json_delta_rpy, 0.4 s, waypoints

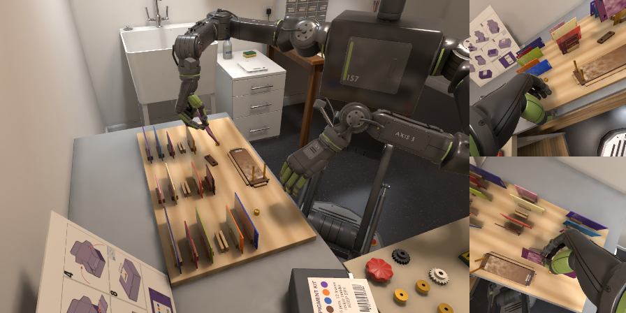R 379 -410 147, -20 56 -81, 62 -57 -55, 0, tips 14 40 124, 24 53 125, 6 53 125, -10 43 56, -22 42 51. L 430 -89 88, -9 -11 -99, -80 61 0, 35, tips 15 -22 125, 21 -71 125, 4 -72 126, -12 -73 122, -27 -75 109. Base. Camera 1046 66 618, -71 -39 -59, -48 88 0

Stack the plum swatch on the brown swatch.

{"right": {"position": {"x": 8.5, "y": 77.3, "z": -3.4}, "rotation": {"roll": 16.0, "pitch": 20.3, "yaw": 2.0}, "thumb": {"thumb_x": 1.9, "thumb_y": 12.6, "thumb_z": -4.5}, "index": {"index_x": -1.4, "index_y": -5.7, "index_z": -2.2}, "middle": {"middle_x": -0.3, "middle_y": -5.9, "middle_z": -3.4}, "ring": {"ring_x": -0.3, "ring_y": -0.6, "ring_z": 0.2}, "little": {"little_x": 0.5, "little_y": -0.4, "little_z": 0.2}}, "left": {"position": {"x": 0.0, "y": 0.1, "z": 0.1}, "grip": 0.37, "thumb": {"thumb_x": 0.1, "thumb_y": 0.3, "thumb_z": 0.1}, "index": {"index_x": 0.0, "index_y": -0.3, "index_z": 0.4}, "middle": {"middle_x": 0.0, "middle_y": 0.1, "middle_z": 0.0}, "ring": {"ring_x": 0.0, "ring_y": -0.3, "ring_z": 0.0}, "little": {"little_x": 0.1, "little_y": 0.1, "little_z": 0.0}}, "base": {"forward": -0.1, "left": 0.0, "turn_left": 0.0}}
